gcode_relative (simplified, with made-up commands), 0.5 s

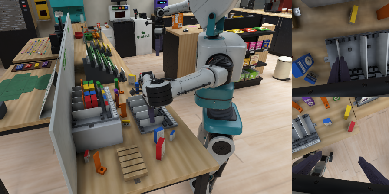R 400 -334 291, 0 0 -100, 0 -100 0, 128. L 358 173 49, -7 -4 -100, 50 -86 0, 3. Base. Camera 176 1070 706, 20 -85 -49, -98 -22 -3

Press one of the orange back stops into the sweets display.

T2 G91 G1 X0.1 Y0.0 Z27.8 A0.0 B0.0 C0.0 S13.7
